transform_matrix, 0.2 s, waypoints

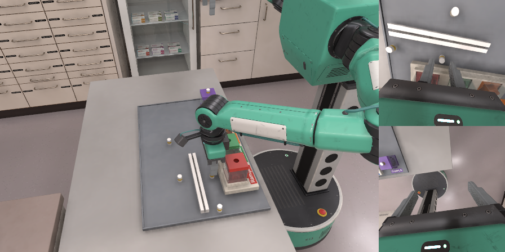R 416 -268 317, 0 0 -100, 0 -100 0, 110. L 556 350 60, -1 0 -100, -3 -100 0, 32. Base. Camera 709 896 716, -12 -74 -66, -98 19 -3
right matrix: 1.000 0.000 -0.002 0.416 0.000 -1.000 0.000 -0.268 -0.002 0.000 -1.000 0.317; gripper: 0.110
left matrix: 1.000 -0.027 -0.006 0.556 -0.027 -1.000 -0.001 0.350 -0.006 0.001 -1.000 0.060; gripper: 0.032
base: 0.000 0.000 0.000

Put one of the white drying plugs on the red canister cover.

right matrix: 1.000 0.000 -0.002 0.416 0.000 -1.000 0.001 -0.268 -0.002 -0.001 -1.000 0.317
left matrix: 1.000 -0.026 0.000 0.555 -0.026 -1.000 0.001 0.350 0.000 -0.001 -1.000 0.055
